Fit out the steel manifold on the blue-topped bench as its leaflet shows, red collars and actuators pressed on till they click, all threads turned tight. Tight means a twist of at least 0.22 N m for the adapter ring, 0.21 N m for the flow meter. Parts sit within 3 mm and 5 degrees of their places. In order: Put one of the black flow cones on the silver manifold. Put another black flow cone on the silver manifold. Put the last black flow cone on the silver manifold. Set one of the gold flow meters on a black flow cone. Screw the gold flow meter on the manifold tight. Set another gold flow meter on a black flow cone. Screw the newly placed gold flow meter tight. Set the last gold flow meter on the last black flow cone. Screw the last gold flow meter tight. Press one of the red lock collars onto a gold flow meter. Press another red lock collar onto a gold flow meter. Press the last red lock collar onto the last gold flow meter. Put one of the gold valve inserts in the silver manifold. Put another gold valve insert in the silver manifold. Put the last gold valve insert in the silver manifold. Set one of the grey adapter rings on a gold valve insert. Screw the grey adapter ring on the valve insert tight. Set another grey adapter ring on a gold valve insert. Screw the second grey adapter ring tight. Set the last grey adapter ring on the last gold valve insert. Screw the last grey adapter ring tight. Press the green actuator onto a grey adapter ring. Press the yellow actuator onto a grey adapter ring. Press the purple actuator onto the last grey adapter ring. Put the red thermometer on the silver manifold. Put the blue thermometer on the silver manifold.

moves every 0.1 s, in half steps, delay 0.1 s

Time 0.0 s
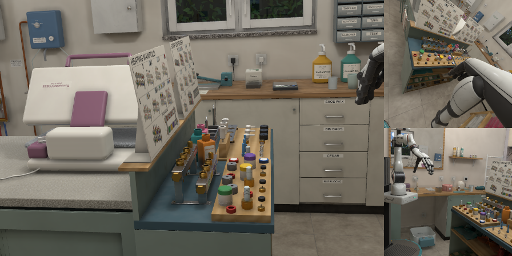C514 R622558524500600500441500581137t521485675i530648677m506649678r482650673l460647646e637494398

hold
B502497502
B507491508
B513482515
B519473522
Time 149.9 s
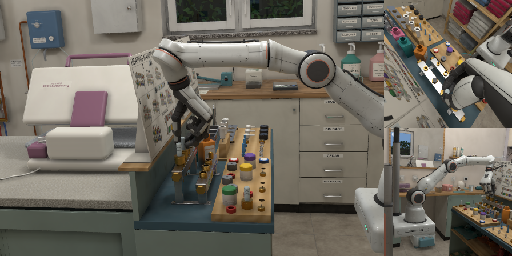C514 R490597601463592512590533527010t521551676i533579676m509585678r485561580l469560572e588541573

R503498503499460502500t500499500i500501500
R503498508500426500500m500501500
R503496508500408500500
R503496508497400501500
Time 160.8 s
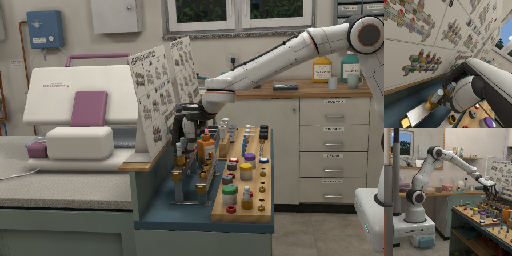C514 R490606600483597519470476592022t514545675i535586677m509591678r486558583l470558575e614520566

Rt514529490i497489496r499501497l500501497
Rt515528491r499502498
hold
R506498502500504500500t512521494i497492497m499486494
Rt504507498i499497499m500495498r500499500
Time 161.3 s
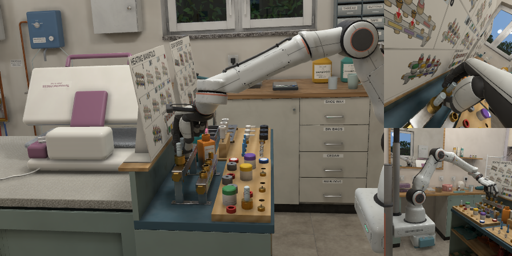C514 R490606600484597520473476593022t515545675i535586677m509592679r486560580l469559572e613521565

R506498502500500500500t499500500i500501500m500501500r500499501l500500501
Rt499499500
R506494502t500499500i500501500m500502500
R504476502500500500500t500498500i500501500m500502500
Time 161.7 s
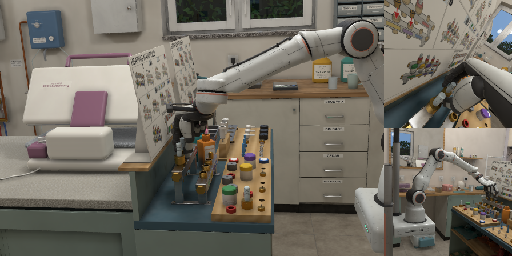C514 R490606600484597520473476593027t514543676i535589678m509593679r486559581l468559573e613521565

R502452501t500497500i500503500m500504500
R503428499t500497500m500502500
R509416495500504500500t502497500r500499503l501499502
R527428472496518498500t504498500i499502500m500499499l500500504
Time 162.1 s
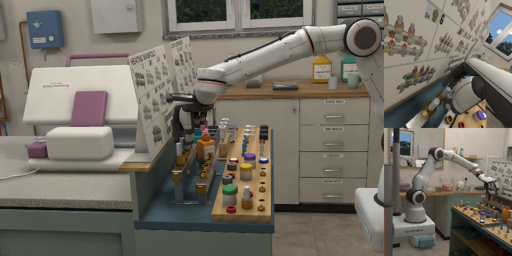C514 R491594600484597520474476594033t514540676i535592678m509596679r486559581l468559573e616519565

R548456448492534499500t505499500i499502500r500498508l501498507
R561496432490544498500t504500500l500499505
R568530426486548496500t503500501l502497505
R569548423486548496500r500500503l501498504
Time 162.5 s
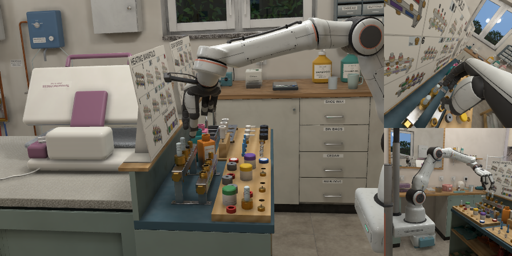C514 R501587589489598518499482598035t520539676i534594678m509595678r486557589l469557580e615520561

R569550423487550495500r500500503l501499504
R570550425485550494500r500500503
R570550425485550494500r500500502
R572548426485550494500
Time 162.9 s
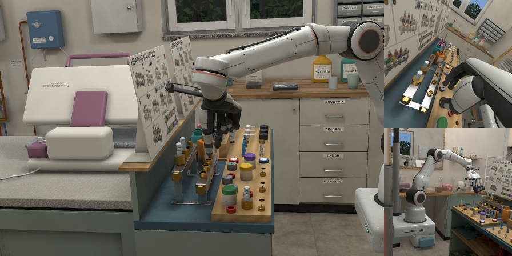C514 R517598572495599511536491593035t521538677i534594678m509595678r486557593l470556584e612522557

R571546428485548494500
R566544435487544495500
R557540442489538495500
R540536461491528496500
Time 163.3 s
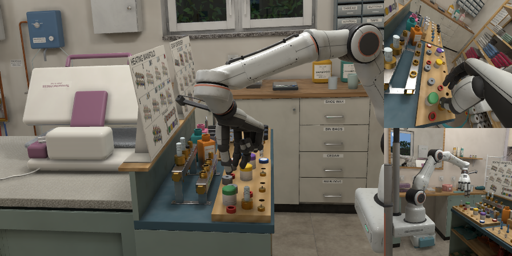C514 R530607558499600505562497578035t521539677i534594678m509595678r486557593l470556585e611523555

R523530481493516497500
R513518495
hold
hold
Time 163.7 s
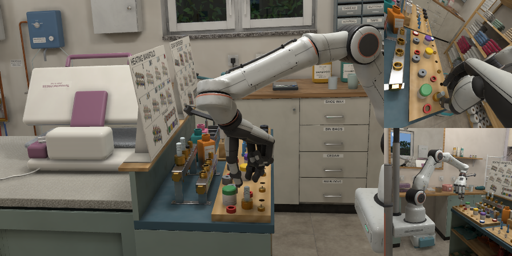C514 R535613552501600501573499569035t521539677i534594678m509595678r486557593l470556585e610524554

hold
hold
hold
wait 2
R501512503t500505500i499496500m499495500
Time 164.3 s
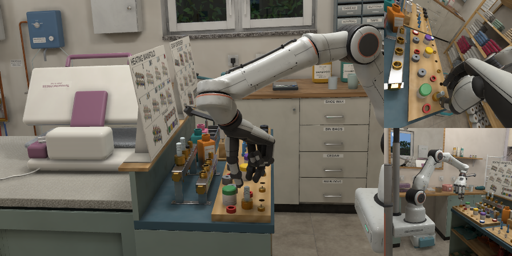C514 R535613552501600500573499569035t521539677i534594678m509595678r486557593l470556585e610524554

R501524503
R501528503m500495500
R502526501t501503499i500499500m500499499
R504524502t501508498i500498500m500497499r500501498l501500498
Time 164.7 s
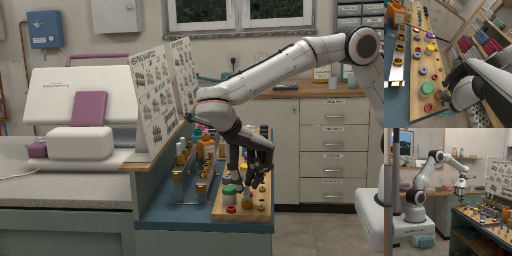C514 R535619552501600500573499569025t521544677i533590678m509590678r486557593l470556585e609525554

R504520502t500501500i500501500m500499500r500500501l501500500
R501510503t500503500i500499500m500498500r500500499l500500499
Rt499496501m500501501r500500502l500500501
Rr500500501
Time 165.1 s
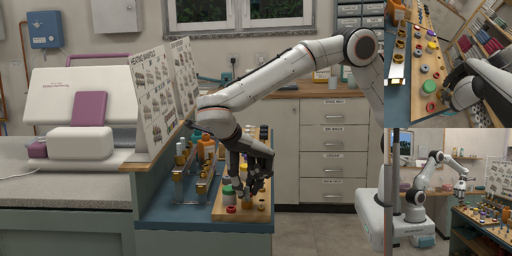C514 R535622552501600500573499569021t522547676i533589678m509588677r486557593l470556584e608525554

hold
Rt500502500i500499500m500497500
Rt500504500i500493500m500495500
Rt500504500i500491500m500495500
R504498502499502502500t500504500i500496500m500495500
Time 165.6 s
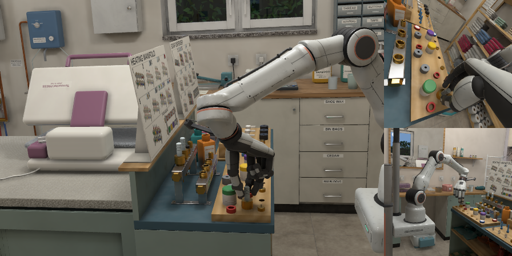C514 R535622552501600500573499569017t521547676i533585678m509585678r486557594l470556585e608525554

Rt500504500i500496500m500495500
R502498501500502500500t500504500
R501498503500504500500t500499500i500501500m500499500
Rt501506498i499498499m500497498r500500498l500500499
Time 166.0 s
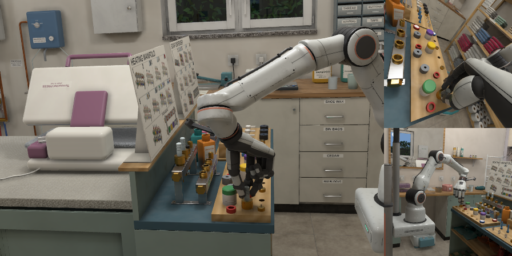C514 R535622552500600500574500568009t521551677i534581678m509581678r486557594l470556585e608525554

R502498501500502500500t501513496i499495498m500494497r500500496l501500496
R502498501t501511496i499495498m500495497r500500496
R504498502500502500500t501510497i499495498m500495498r500500496l501501496
Rt500510497i499494498m499494497r500500496l501501496
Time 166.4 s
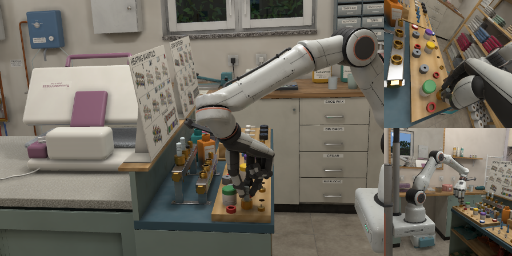C514 R535622552501600500575499566006t522553676i533580678m509580677r486557590l470556581e608525554

R501498503500502500500t500511496r500500496
R501496503t501512496i499493498m499493497r500501496l500501497
R502492501r500501496l500501497
R504472502r500501496l500501497
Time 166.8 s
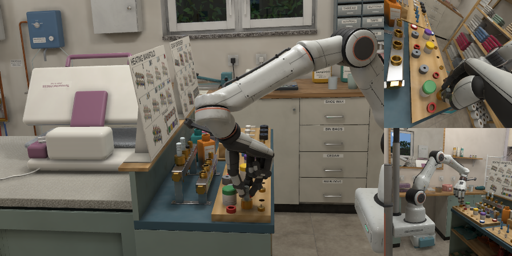C514 R535622552501600500576499565005t522553675i533580677m508580677r486557586l470557577e607526554

R503452503t501513496r499501496l500501497
R498432510500496500500l500501497
R489426521500486500500t501515495i498492497m500493497r499502498
R470438550500468500500m500492497l500501499
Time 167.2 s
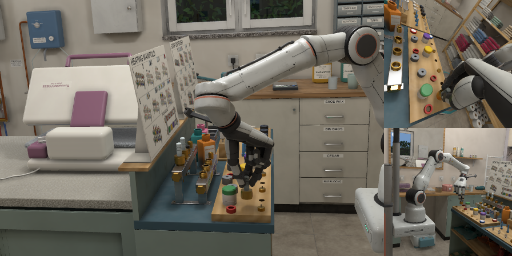C514 R534610553500600500574500568005t522554675i534580677m508579677r486558581l469559573e610523555

R452454578500452500500r500502499
R443464593500444500500r500502499
R440468596502440501500
R440472596501438503500
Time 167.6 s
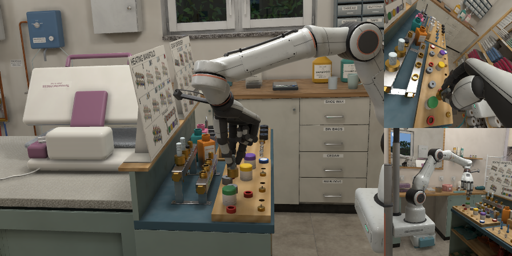C514 R525602567501600499550500587005t522554675i533579677m508579677r486560580l469560572e612522559

R440470596501438503500t501513496m500493497
R440470596502438505500
R440468596502438505500i499493498
R442468597502438505500
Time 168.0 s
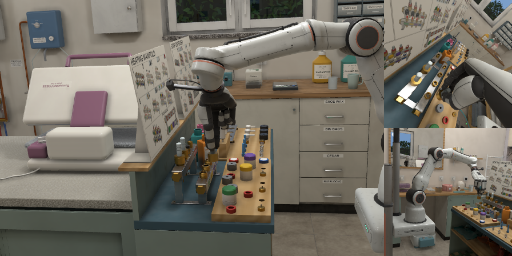C514 R510596590503600499500501600005t522553676i533579677m509579677r486561579l469560572e616519566

R441468594502440505500m500494497
R445470590501444507500t500512496
R451476581501450507500
R465488557501464507500t500511497i498494498
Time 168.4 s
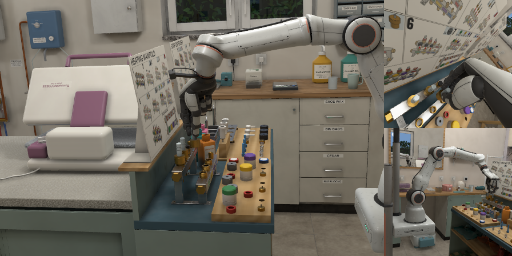C514 R497590610503600499457502590005t522553676i534579678m509579678r486561579l469560572e617519573

R480500533502480505500
R492504514502490505500t500510497m499495498
Ri499495498
Rm500495498
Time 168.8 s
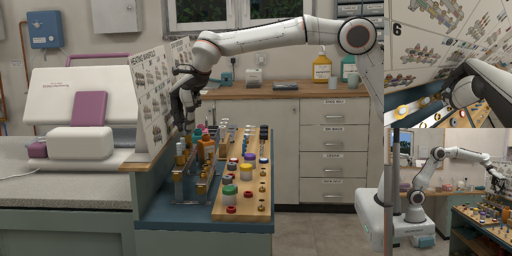C514 R493590616502600500444501583005t521553676i533579678m509579678r486561579l469560572e617519575

Rt501509497
hold
hold
R503498499t500509497
